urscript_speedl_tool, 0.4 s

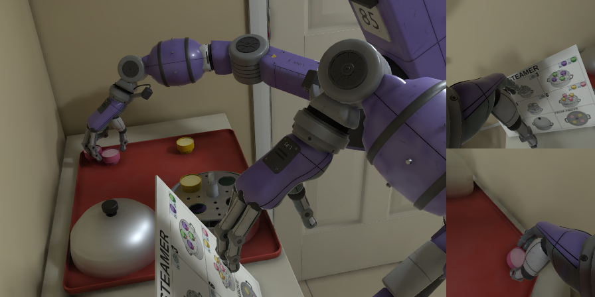R -339 654 1118, 0 100 0, -88 0 -48, 51, tips 15 14 125, 24 80 125, 6 81 125, -10 40 66. L 27 419 485, 0 100 0, 92 0 40, 96, tips 15 12 123, 21 -106 124, 4 -106 125, -13 -107 122. Base. Camera 693, -4 51 86, 100 7 0

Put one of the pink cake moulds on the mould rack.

speedl(in_tool([0.000, 0.000, 0.006, 0.00, 0.00, 0.00]), a=5) # right
rq_move(134) # right
set_thumb([0.000, 0.014, 0.000]) # right
set_index([0.000, -0.012, 0.000]) # right
set_middle([0.000, -0.013, 0.000]) # right
set_ring([0.000, 0.000, 0.000]) # right
speedl(in_tool([0.000, 0.000, 0.000, 0.00, 0.00, 0.00]), a=5) # left
rq_move(0) # left
set_thumb([0.000, 0.000, 0.000]) # left
set_index([0.000, 0.000, 0.000]) # left
set_middle([0.000, 0.000, 0.000]) # left
set_ring([0.000, 0.000, 0.000]) # left
set_base([0.000, 0.000, 0.000])
